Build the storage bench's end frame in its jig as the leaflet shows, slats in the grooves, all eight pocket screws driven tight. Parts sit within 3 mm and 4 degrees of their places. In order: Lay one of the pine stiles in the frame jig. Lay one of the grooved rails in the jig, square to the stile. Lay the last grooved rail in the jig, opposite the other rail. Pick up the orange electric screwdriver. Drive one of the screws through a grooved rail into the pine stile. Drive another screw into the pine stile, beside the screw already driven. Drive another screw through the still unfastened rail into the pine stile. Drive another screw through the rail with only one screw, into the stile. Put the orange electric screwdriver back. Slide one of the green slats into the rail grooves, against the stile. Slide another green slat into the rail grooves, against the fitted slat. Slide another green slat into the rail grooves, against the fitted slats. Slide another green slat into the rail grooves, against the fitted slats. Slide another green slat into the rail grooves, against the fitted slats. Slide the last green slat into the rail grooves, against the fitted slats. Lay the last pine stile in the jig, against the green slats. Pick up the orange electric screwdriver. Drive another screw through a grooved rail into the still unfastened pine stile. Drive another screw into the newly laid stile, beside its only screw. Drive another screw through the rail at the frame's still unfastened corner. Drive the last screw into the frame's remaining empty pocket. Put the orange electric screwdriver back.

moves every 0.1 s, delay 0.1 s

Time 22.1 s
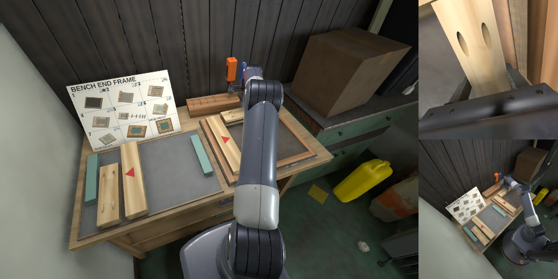C549 R543658431499600499466501594070e534574352 E480549

R498507499
R496504499
R492501498
R492500499
R495499501
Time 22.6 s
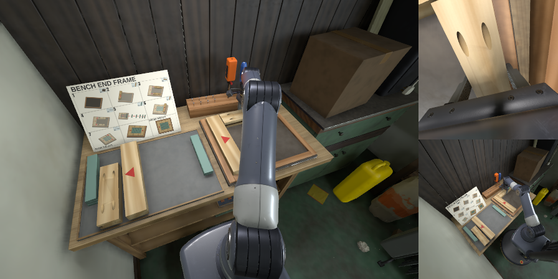C549 R541662431499600499466501594070e533575352 E480549

R497499502
hold
hold
R499499499
R500500499501500500512
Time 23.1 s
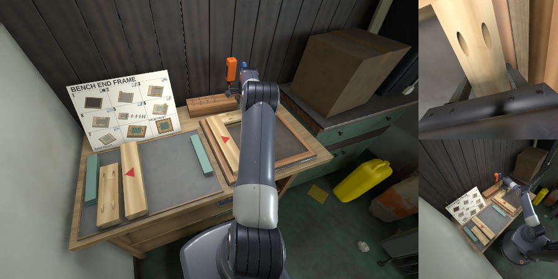C549 R540662432499600499466501594070e532576353 E480549

hold
R500499499
R500499499500500501500
hold
hold
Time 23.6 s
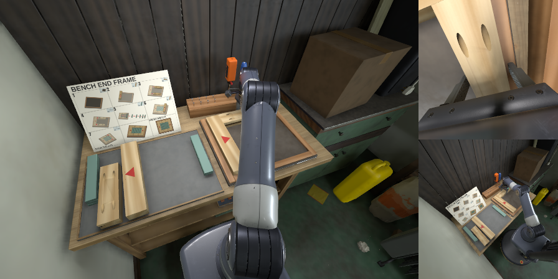C549 R540662432499600499466500594082e533576353 E480549

hold
hold
R500499498
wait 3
R500486499
R499472498500500500491
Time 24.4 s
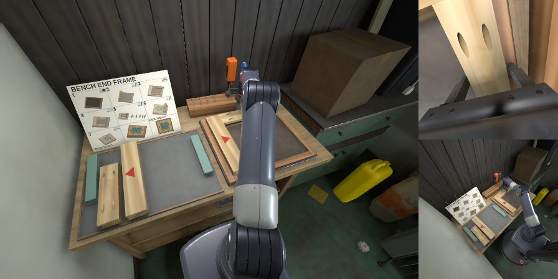C549 R540662432499600499466500594082e533576353 E480549

R495464495500498500500
R489464490500496500500
R476473481500492500500
R464486472500489500500
R456493466500486500500
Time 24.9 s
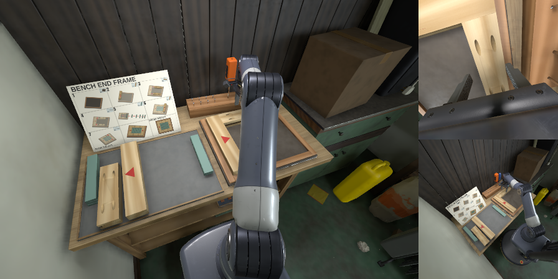C549 R535646427499600499459500591073e530565346 E480549

R453495462500484500500
R452495461500484500500
R452496462500485500500
R452496462499485500500
R453496462499484500500
